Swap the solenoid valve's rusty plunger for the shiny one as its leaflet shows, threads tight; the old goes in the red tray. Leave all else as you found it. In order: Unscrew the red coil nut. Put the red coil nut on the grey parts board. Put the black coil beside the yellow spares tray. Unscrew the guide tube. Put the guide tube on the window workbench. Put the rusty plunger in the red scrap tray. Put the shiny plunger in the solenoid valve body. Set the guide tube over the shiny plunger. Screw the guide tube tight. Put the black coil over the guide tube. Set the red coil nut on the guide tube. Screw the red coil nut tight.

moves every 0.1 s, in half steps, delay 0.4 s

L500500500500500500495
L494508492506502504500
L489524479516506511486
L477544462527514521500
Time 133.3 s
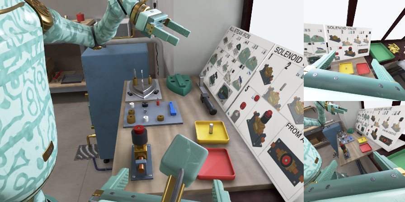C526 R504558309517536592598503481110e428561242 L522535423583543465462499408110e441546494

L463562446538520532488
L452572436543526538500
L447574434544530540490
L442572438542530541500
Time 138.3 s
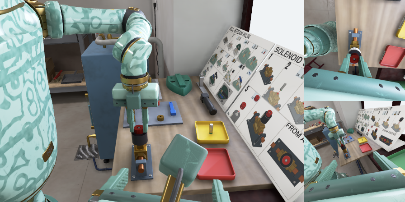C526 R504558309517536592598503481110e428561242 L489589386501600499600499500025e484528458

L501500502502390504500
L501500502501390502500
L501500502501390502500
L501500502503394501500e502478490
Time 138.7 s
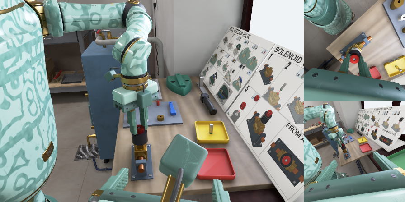C526 R504558308517536592598503481110e428561242 L489589386501600500568500573025e485522457

L501500502503420501500
L501500502501448502512
L501500502501474502500
hold
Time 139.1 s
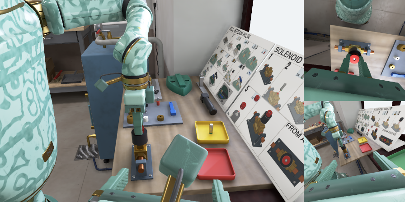C526 R504558309517536592598503481110e428561242 L489589386500600500492500600025e485516455

hold
L497498499502510499500
L498498501499550498500
L498500501497594499500
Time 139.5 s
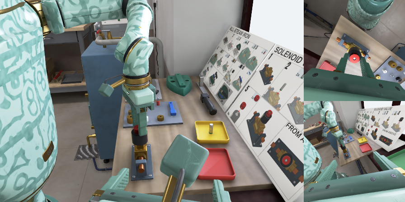C526 R504558309517536592598503481110e428561242 L489589386500600500460500592037e485513455

L500500500500614500500
L500500500500618500500
L500498500499618498500e497534508
L498500501499616498500
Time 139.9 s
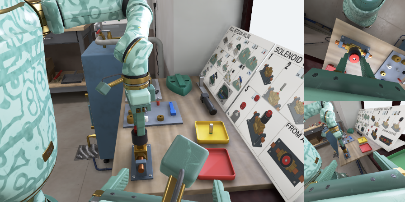C526 R504558308517536592598503481110e428561242 L489589386500600500485500599037e485514455

L498500501499620498500
L500500500498618501500
L500500500500618500500
L500500500499616498500e494532502
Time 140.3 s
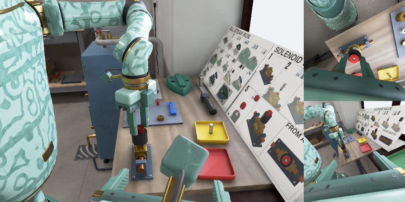C526 R504558308517536592598503481110e428561242 L489589386500600500567500575037e485520456

L497500499497616499500
L498500501497618499500
L498500501499618498500
L498500501499618498500e495532498
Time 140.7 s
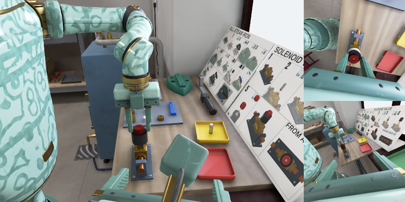C526 R504558309517536592598503481110e428561242 L489589386500600500600500495037e484526457

L500498500499618498500
L500498500499620498500
L500500500499618498500e491532495
L497500499497618499500
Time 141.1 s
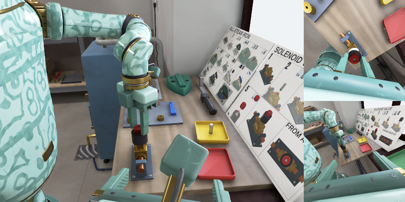C526 R504558309517536592598503481110e428561242 L489589386500600500559500419037e483533458

L497500499497618499500
L500500500499618498500e491534493
L500500500499618498500
L498500501500618500500
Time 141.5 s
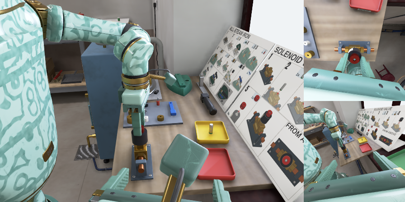C526 R504558309517536592598503481110e428561242 L489589386500600500474500404037e481540457

L498498501499618498500e489534490
L500500500497612499500
L500500500498584501500
L500500500500552500463
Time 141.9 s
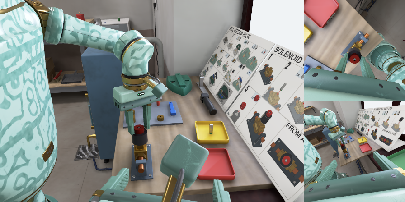C526 R504558309517536592598503481110e428561242 L489589386500600500414500450037e479547456

L498500501500524500500
hold
L500500500500500500500
L500500500500492500500
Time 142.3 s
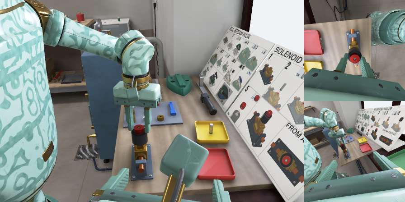C526 R504558309517536592598503481110e428561242 L489589386499600500405499531031e477553454

L500500500502450499500
L500500500502406499500e508476508
L500500500503386501500
L500500500503382501500
